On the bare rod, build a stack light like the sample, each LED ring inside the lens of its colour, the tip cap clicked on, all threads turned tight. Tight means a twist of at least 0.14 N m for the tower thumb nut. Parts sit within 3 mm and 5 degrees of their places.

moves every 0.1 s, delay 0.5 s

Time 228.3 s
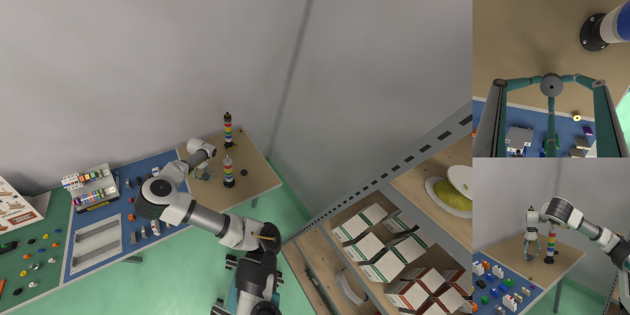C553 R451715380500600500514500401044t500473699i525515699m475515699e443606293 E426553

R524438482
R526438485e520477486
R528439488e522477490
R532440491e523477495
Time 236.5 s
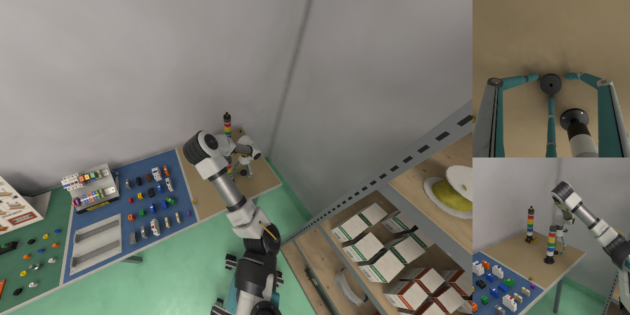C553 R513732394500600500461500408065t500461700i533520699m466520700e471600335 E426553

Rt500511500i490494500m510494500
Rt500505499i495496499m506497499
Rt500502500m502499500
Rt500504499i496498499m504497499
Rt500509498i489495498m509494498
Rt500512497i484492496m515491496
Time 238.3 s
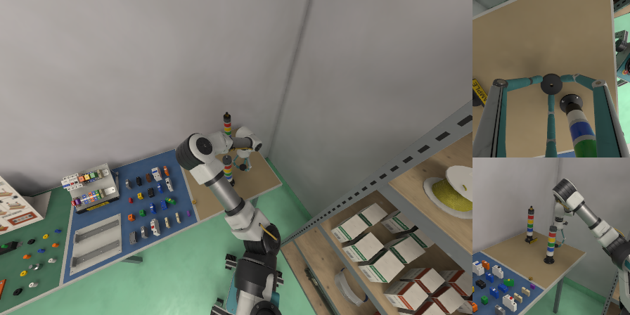C553 R510711395500600500461500408043t500473699i525514699m476514699e466594323 E426553

R481433491
R479434488
R477437485e502490480
R474445480
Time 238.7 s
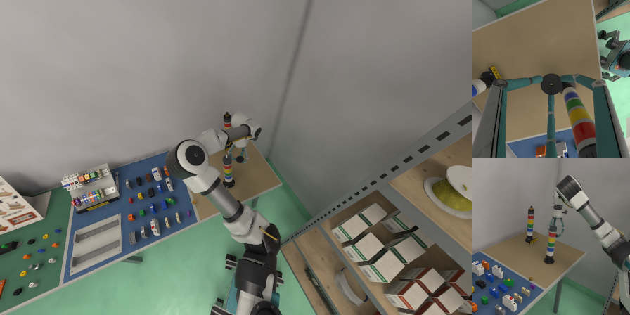C553 R504687394500600500461501408043t500473699i525514699m476514699e465588312 E426553

R472456474
R470475468
R470492465
R474504468
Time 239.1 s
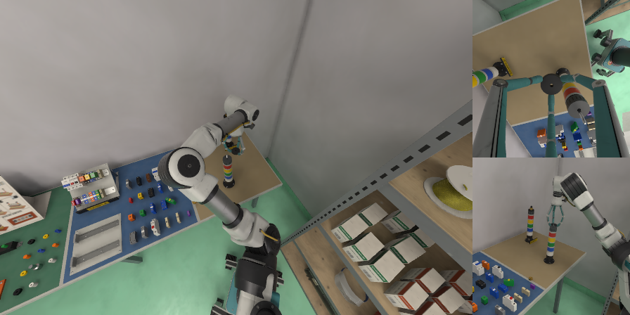C553 R498664391500600500461501408043t500473699i525514699m476514699e464585303 E426553

R480506474
R489504484
hold
hold
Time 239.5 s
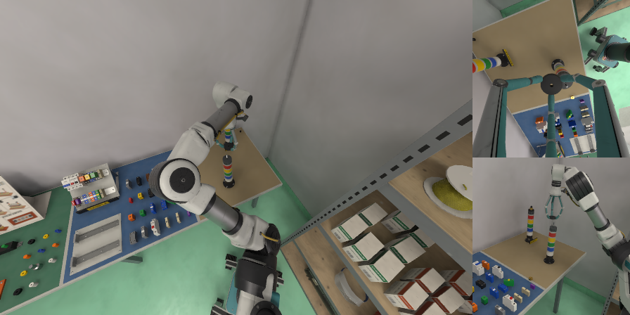C553 R487651383500600500461501408043t500473699i525514699m476514699e461584291 E426553

hold
hold
hold
hold
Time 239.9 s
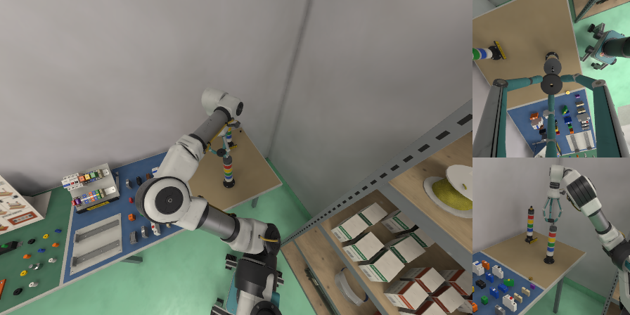C553 R481653375500600500461500408043t500473699i525514699m476514699e458586285 E426553

R507500500
R514500500e507495508
R520501501
R521501501
R516502501500500500500
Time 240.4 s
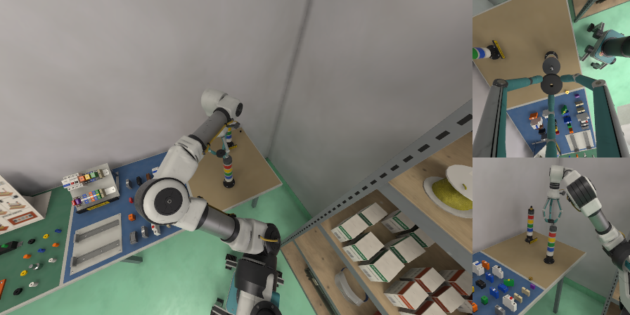C553 R481653375500600500461500408043t500473699i525514699m476514699e458586285 E426553

R508504499
R503505499
R501507498
R501512498
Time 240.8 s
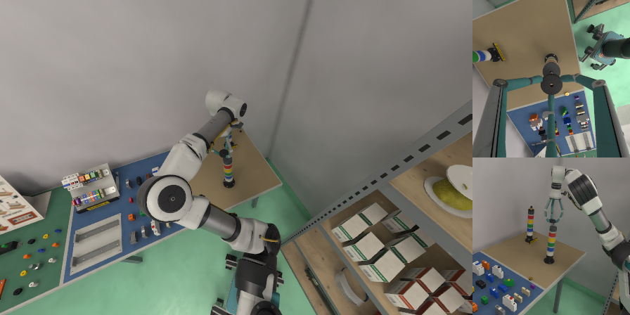C553 R486654376500600500461500408043t500473699i525514699m476514699e460584287 E426553

R501517498
R500517498
R500514499i485493496
R501510499
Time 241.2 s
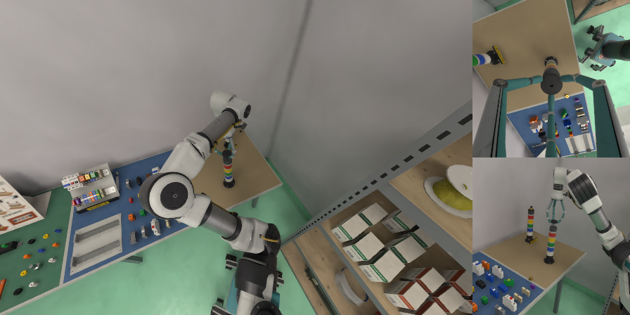C553 R488656376500600500461500408043t500473699i525514699m476514699e460584287 E426553

R501507499
hold
R501501498
hold
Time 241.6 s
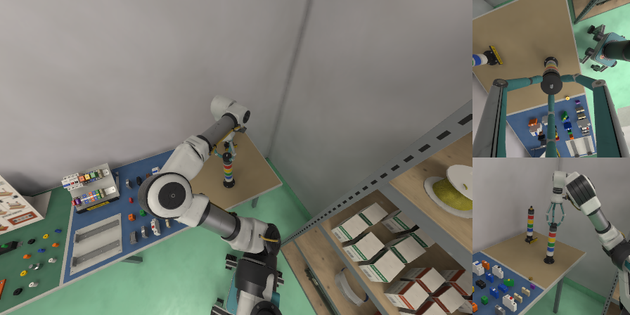C553 R488662376500600500461500408043t500473699i525515699m475514699e459585288 E426553

hold
hold
Rt500508498i489494497m511494497
R500498499t500503499i496498499m504498499
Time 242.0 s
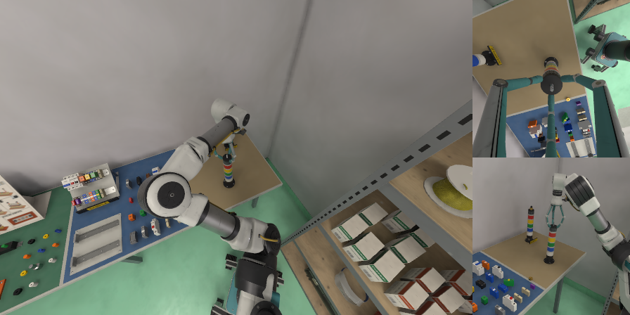C553 R488664376500600500461500408043t500473699i524515699m475514699e458586288 E426553

Rt500499500i501500500m499500500
R500496499t500499500i501501500m499501500
R501486498t500498500i501501500m499501500
R501473498t500498500i502501500m498501500
R500462498500499500500t500494500i505503500m495502500e511490501
R497460498500498500500t500493500i505503500m495503500
R485470496500496501500i504502500
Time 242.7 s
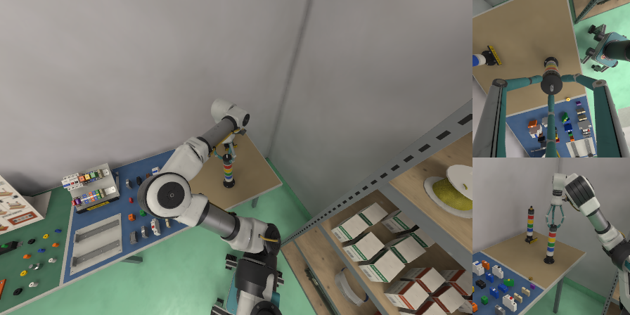C553 R488664376500600500461500408047t500471699i526516699m474515699e458586288 E426553

R472484494500494500500
R455502491500491500500i501500500m499501500
R445515490500489500500
R441525489500486500500e481517488
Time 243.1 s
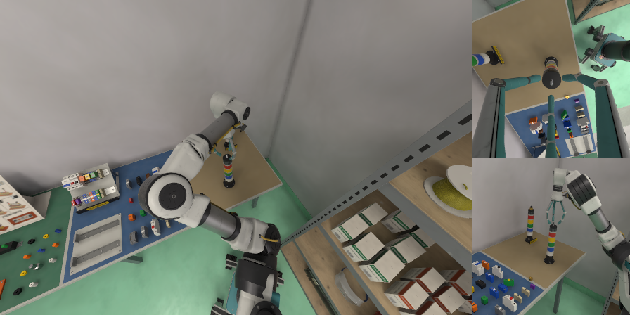C553 R488653376500600500462500407057t500465699i530518699m470517699e461583287 E426553

R441530489500484501500e482517489
R442533488500482501500e483517489
R443535488500481501500e483519491
R444538488500479501500e484519493
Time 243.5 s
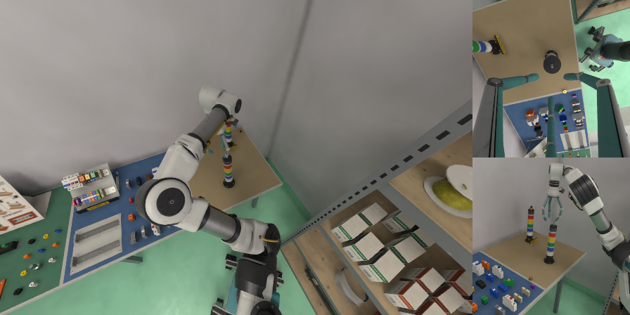C553 R472653373500600500473500404061t500463699i532519699m468519699e457586283 E426553

R446540488500478501500e485519494
R450542488500477501500
R452543486500477501500
R454544483501476501500
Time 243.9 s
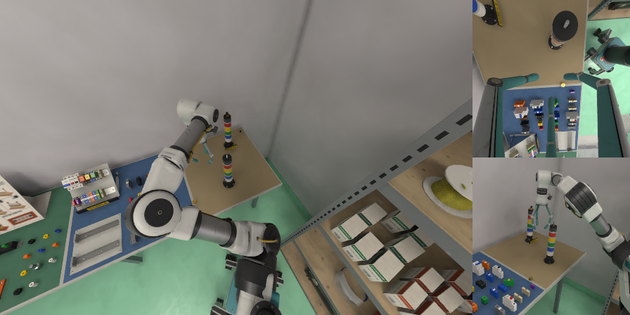C553 R451665370501600499494500400061t500463699i532519699m468519699e451592277 E426553

R455545479501477501500e491513493
R457545474500478501500e501499497
R459545470500479501500e508488503
R461544467500481501500e507490503
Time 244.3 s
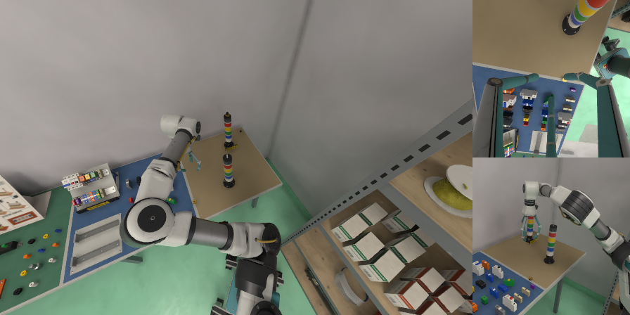C553 R436678367501600499518499402061t500463699i532519699m468519699e446598275 E426553

R461543465501483501500e499501499
R463543465501485501500e490515493
R466542466500487501500e487520491
R474535473500490501500
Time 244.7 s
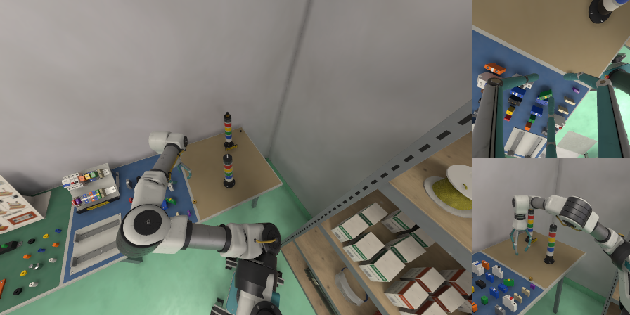C553 R419696357501600499547499412061t500463699i532519699m468519699e446600272 E426553

R483526481500493501500
R492514490
hold
hold
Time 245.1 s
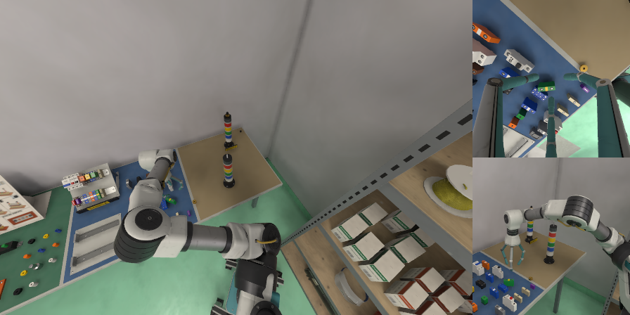C553 R407710347501600500561500421061t500463699i532519699m468519699e444602269 E426553

R501499499
hold
hold
hold
